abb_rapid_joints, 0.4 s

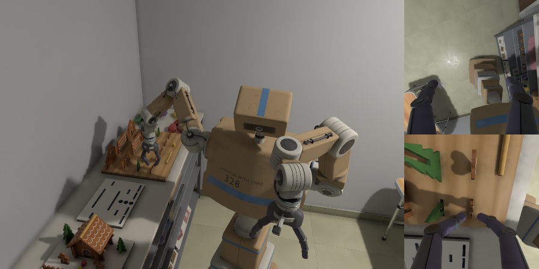R joints 54 145 -110 112 -40 13 -50, -95 -607 70, 0 0 -100, -30 96 0, 20, tips 0 -18 146, 0 18 147. L joints 156 -2 -147 73 -64 77 -122, 398 187 400, 0 0 -100, 0 -100 0, 126, tips 0 75 146, 0 -74 147. Torso joints 537. Base. Camera 1021 246 1094, -77 -38 -51, -46 89 3
T_ROB_R: MoveAbsJ [54.2,145.1,-110.5,112.1,-40.4,12.8,-49.9], vmax, fine, tool0;
T_ROB_R: g_MoveTo 19.7;
T_ROB_R: Set_thumb [0.0,-18.3,146.0];
T_ROB_R: Set_index [0.0,18.0,146.8];
T_ROB_L: MoveAbsJ [155.8,-2.1,-147.1,73.5,-64.0,77.1,-122.3], vmax, fine, tool0;
T_ROB_L: g_MoveTo 126.1;
T_ROB_L: Set_thumb [0.0,74.6,146.0];
T_ROB_L: Set_index [0.0,-74.1,146.5];
Set_torso [536.7];
Set_base [0.0,0.0,0.0];

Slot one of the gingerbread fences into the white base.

T_ROB_R: MoveAbsJ [54.4,144.7,-110.8,111.6,-40.3,12.8,-50.0], vmax, fine, tool0;
T_ROB_R: g_MoveTo 20.0;
T_ROB_R: Set_index [0.0,17.6,147.0];
Set_base [-0.1,0.0,0.0];
